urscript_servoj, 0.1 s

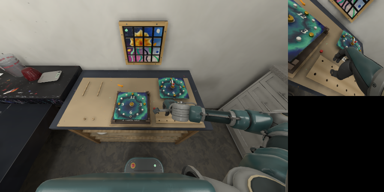R joints 60 61 -94 133 21 -72 85, 417 -146 868, 0 0 -100, 100 0 0, 32, tips 15 23 124, 24 70 126, 6 70 125, -10 40 66, -22 39 59. Torso joints 729. Base. Head 0 54. Camera 126 -5 1441, 59 0 -81, 0 -100 0
servoj([1.0558, 1.0717, -1.6431, 2.3180, 0.3684, -1.2558, 1.4859])
rq_move(171)
set_thumb([0.015, 0.023, 0.124])
set_index([0.024, 0.070, 0.126])
set_middle([0.006, 0.070, 0.125])
set_ring([-0.010, 0.040, 0.066])
set_little([-0.022, 0.039, 0.059])
set_torso([0.729])
set_base([0.000, 0.000, 0.0000])
set_head([0.0015, 0.9423])

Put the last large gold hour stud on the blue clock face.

servoj([1.0566, 1.1967, -1.6641, 2.2826, 0.3667, -1.1058, 1.4332])
rq_move(170)
set_thumb([0.015, 0.024, 0.124])
set_index([0.024, 0.070, 0.125])
set_middle([0.006, 0.070, 0.126])
set_ring([-0.010, 0.040, 0.065])
set_little([-0.021, 0.039, 0.059])
set_base([0.000, 0.000, 0.0001])
set_head([0.0013, 0.9407])
